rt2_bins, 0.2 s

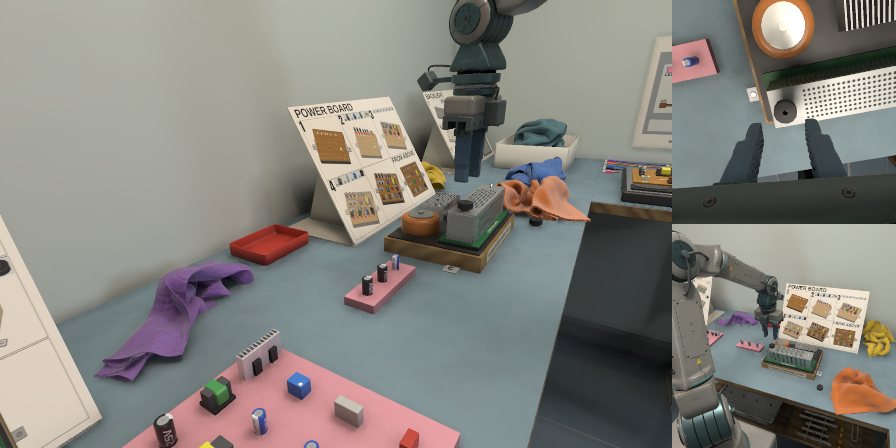R 496 32 960, 0 0 -100, -11 -99 0, 36. Base. Camera 309 660 1105, 56 -76 -35, -81 -58 -4

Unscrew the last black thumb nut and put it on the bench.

0 128 127 118 128 128 128 171 128 128 128
